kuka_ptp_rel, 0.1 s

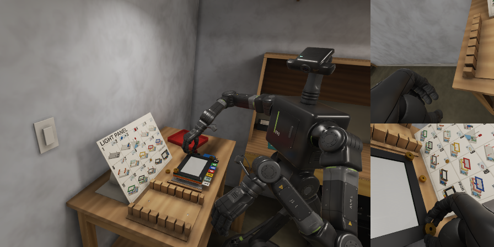R joints 70 67 -86 118 51 -52 44, 443 -248 58, 0 0 -100, 95 31 0, 16, tips 11 31 123, 24 60 125, 6 63 125, -10 43 56, -22 41 51. L joints 23 40 -6 125 29 -104 36, 432 321 124, 0 0 -100, -97 -24 0, 18, tips 15 -30 125, 21 -63 125, 4 -64 126, -13 -64 121, -27 -65 109. Torso joints 358. Base. Camera 651 786 656, -15 -92 -37, -99 14 6

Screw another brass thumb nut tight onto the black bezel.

R: PTP_REL {A1 -0.32, A2 -0.34, A3 0.29, A4 0.51, A5 -1.47, A6 -1.66, A7 2.94}
R: GRIP(0.7)
L: GRIP(18.2)
